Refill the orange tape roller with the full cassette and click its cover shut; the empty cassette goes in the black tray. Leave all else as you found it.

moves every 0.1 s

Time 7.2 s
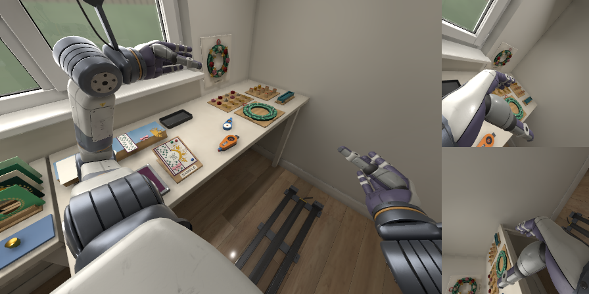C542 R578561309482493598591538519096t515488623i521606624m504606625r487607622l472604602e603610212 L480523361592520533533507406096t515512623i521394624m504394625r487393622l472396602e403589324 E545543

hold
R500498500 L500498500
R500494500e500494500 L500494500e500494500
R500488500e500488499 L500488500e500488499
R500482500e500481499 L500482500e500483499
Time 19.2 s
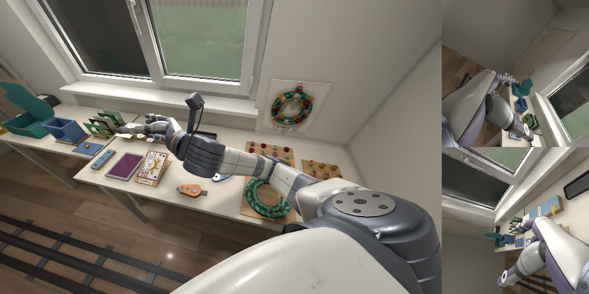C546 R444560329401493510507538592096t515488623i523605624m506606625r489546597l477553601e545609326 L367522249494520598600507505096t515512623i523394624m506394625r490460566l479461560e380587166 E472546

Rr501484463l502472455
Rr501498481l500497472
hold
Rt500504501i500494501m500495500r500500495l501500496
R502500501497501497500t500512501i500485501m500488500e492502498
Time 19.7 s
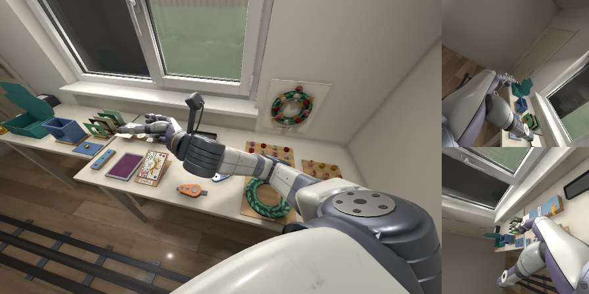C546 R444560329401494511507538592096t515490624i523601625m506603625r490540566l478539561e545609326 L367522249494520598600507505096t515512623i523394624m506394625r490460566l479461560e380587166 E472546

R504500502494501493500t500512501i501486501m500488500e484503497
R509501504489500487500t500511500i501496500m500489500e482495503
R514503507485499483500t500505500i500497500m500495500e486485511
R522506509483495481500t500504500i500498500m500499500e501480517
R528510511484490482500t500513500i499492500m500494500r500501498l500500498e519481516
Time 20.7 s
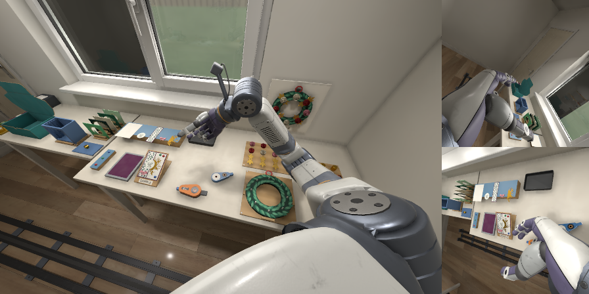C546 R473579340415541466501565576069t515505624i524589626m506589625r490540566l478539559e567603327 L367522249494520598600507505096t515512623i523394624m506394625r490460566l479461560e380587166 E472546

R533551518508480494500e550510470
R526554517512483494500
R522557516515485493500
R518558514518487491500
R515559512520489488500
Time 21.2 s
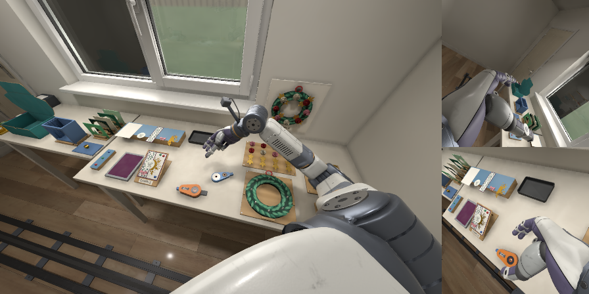C546 R487609348434561457485545588069t515505624i524589626m506589625r490540566l478539559e588607313 L367522249494520598600507505096t515512623i523394624m506394625r490460566l479461560e380587166 E472546

R512558510522491485500
R511556507523494482500
R510551503523496480500
R509545499522499479500
R508537497519501479500
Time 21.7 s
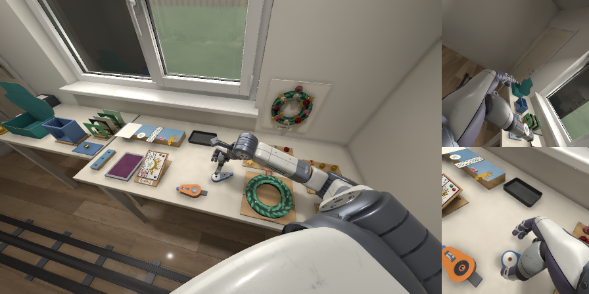C546 R493637351463591483486513598069t515505624i524589626m506589625r490540566l478539559e591609307 L367522249494520598600507505096t515512623i523394624m506394625r490460566l479461560e380587166 E472546

R507531497516502480500
R505521498512502485500
R503513498508502490500
R502506499504501494500
hold
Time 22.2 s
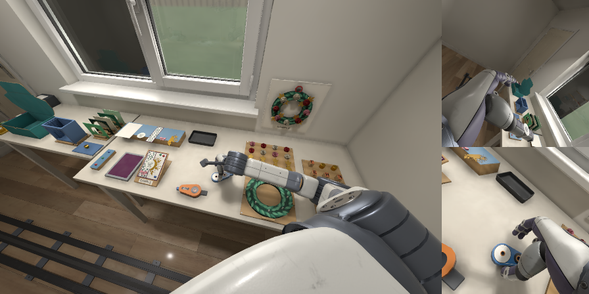C546 R496646351483598498490500600069t515505624i524589626m506589625r490540566l478539559e587613305 L367522249494520598600507505096t515512623i523394624m506394625r490460566l479461560e380587166 E472546

hold
hold
R498505499
R497511498
R497516498
R498517499
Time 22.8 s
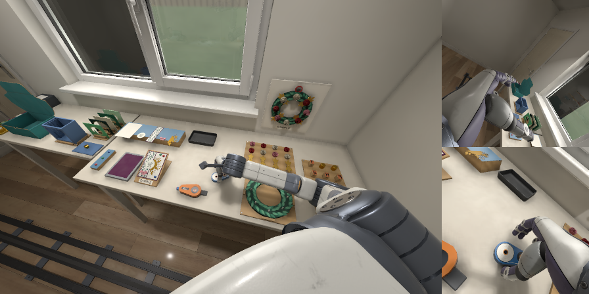C546 R495650350483599498490500600069t515505624i524589626m506589625r490540566l478539559e586615304 L367522249494520598600507505096t515512623i523394624m506394625r490460566l479461560e380587166 E472546

R497514500
R498510500
R499506500
hold
hold
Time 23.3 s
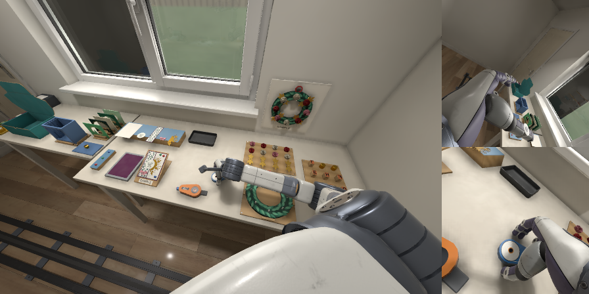C546 R494654350483598498490500600069t515505624i524589626m506589625r490540566l478539559e585616303 L367522249494520598600507505096t515512623i523394624m506394625r490460566l479461560e380587166 E472546

Rt500505500i500496500m500495500
hold
Ri500496500m500495500
Rt500504500i500496500m500495500
Rt500504500i500496500m500495500
Rt500504500i500496500m500495500
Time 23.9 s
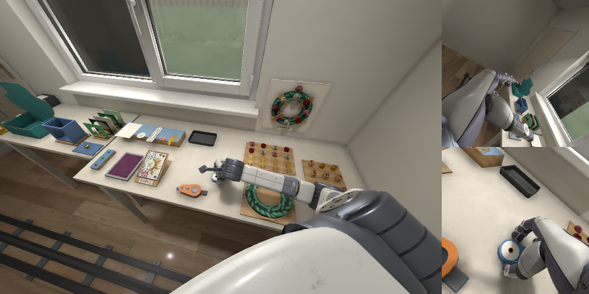C546 R494654350483599498490500600056t515511624i524582626m506582625r490540566l478539559e585616303 L367522249494520598600507505096t515512623i523394624m506394625r490460566l479461560e380587166 E472546

Rt500504500i500495500m500495500
Rt500504500i500495500m500495500
Rt500504500i500495500m500495500
Rt500504500i500494500m500495500
Rt500499500i500499500m500495500
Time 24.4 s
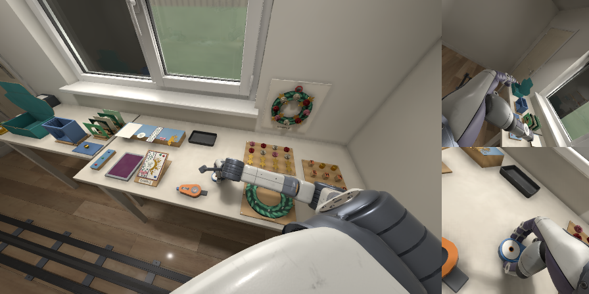C546 R494654350483599498490500600045t515515625i524576626m506575625r490540566l478539559e585616303 L367522249494520598600507505096t515512623i523394624m506394625r490460566l479461560e380587166 E472546

Rt500504499i500498499m500499499
Rt501513498i499495499m500496499r500500497l501500498
Rt501521496i499491498m500493498
Rt501521496i499490498m500492498r500500497l501501497
Rt501521496i499488498m500490497r500500497
Rr500500497l501500498
